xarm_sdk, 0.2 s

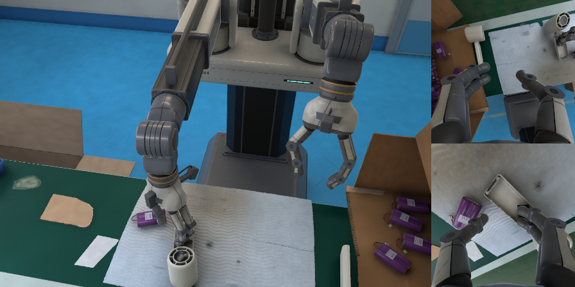R 689 -129 791, 8 4 -100, 54 84 8, 49, tips 0 -34 145, 12 31 146, -12 32 146. L 637 152 964, 40 -6 -91, -25 -97 -4, 45, tips 0 31 145, 12 -30 146, -12 -30 146. Camera 1151 61 1503, -72 -14 -68, -18 98 -1
right.set_servo_cartesian([688.5, -128.8, 791.5, 175.6, 2.6, 147.1])
right.set_gripper_position(331)
right.move_thumb(0.0, -34.3, 145.4)
right.move_index(11.5, 31.4, 146.5)
right.move_middle(-11.5, 32.3, 146.4)
left.set_servo_cartesian([636.9, 152.2, 964.1, -177.3, -24.0, -15.5])
left.set_gripper_position(302)
left.move_thumb(0.0, 31.5, 145.3)
left.move_index(11.5, -30.4, 146.5)
left.move_middle(-11.5, -30.4, 146.5)

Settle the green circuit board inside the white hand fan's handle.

right.set_servo_cartesian([687.7, -126.9, 788.3, 175.3, 1.5, 141.6])
right.set_gripper_position(338)
right.move_thumb(0.0, -34.9, 145.4)
right.move_index(11.5, 33.5, 147.4)
right.move_middle(-11.5, 33.0, 146.3)
left.set_servo_cartesian([637.4, 152.4, 963.8, -177.3, -24.0, -15.4])
left.set_gripper_position(307)
left.move_thumb(0.0, 31.8, 145.4)
left.move_index(11.5, -31.4, 146.4)
left.move_middle(-11.5, -31.4, 146.4)
